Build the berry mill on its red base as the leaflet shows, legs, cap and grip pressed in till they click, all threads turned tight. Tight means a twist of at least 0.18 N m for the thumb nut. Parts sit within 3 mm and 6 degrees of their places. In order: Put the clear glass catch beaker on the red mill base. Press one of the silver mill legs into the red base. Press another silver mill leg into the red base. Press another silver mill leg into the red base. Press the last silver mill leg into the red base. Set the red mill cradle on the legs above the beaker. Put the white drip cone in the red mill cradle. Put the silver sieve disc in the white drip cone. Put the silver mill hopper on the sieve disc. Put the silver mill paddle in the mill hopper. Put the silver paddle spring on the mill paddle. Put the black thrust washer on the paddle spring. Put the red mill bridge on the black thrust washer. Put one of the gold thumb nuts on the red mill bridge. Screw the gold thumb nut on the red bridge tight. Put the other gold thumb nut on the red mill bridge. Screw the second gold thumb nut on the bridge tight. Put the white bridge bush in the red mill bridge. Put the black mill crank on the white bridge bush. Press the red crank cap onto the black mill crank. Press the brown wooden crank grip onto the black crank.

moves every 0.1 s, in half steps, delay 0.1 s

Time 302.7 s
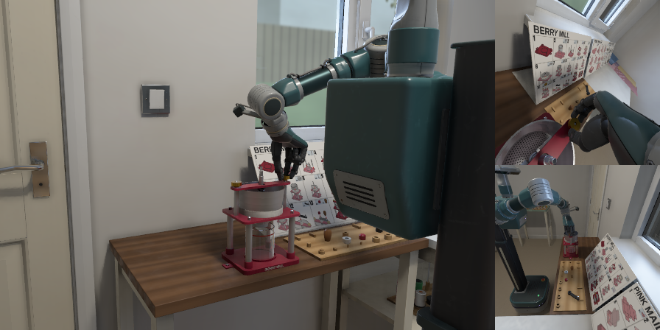C510 R526555524502600503566496575018t515530624i524563625m506563625r490543556l478542551e584480517

R495502497494490503500t500499500i500501500m500501500
R497502496496450503500t500499500i500501500m500501500
R497500494498410502500t501498500i500502500m500502500e569494503
R499498494500388502500t500497500i500502500m500502500
R499498494500384500500t500496500i500504500m500503500e608506501
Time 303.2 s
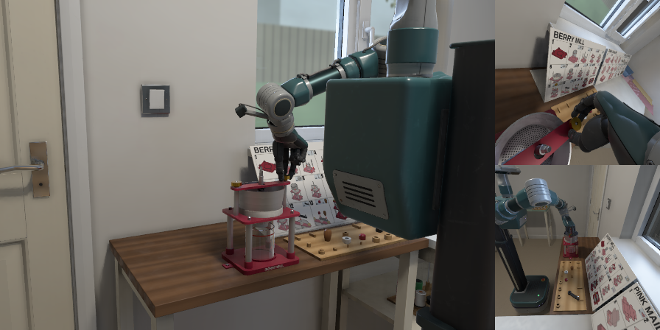C510 R526556524500600500540500592022t515529624i524566626m506566625r490543556l478542551e591479518

R501498496500382500500t500497500
R502498498500384500500m500502499e622526493
R504498497500388502500r500499501l500500501
R502498498500394502500t500499500m500501500r500498504l500498504e596524483
R502498498500404502500r500499503l500499503
